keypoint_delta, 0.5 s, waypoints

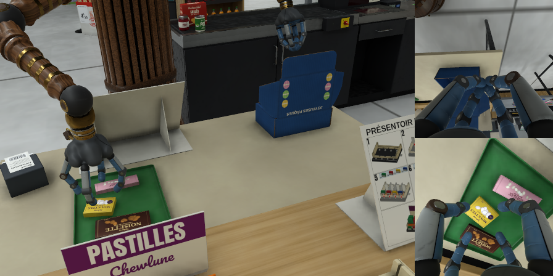R -357 656 894, 0 100 0, 100 0 4, 93, tips 0 -56 179, 56 0 179, 0 56 179, -56 0 179. L 381 495 1707, 17 90 -40, 49 28 83, 10, tips 0 18 176, 8 3 175, -2 -11 175, -10 3 176. Base. Camera 735, -2 49 87, 100 5 0

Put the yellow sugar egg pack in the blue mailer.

R500535500496500500504500500i499500500m500500500r500500500 L500500500495497492504503508t500472480i462499466m500537466r537498466 B500500500
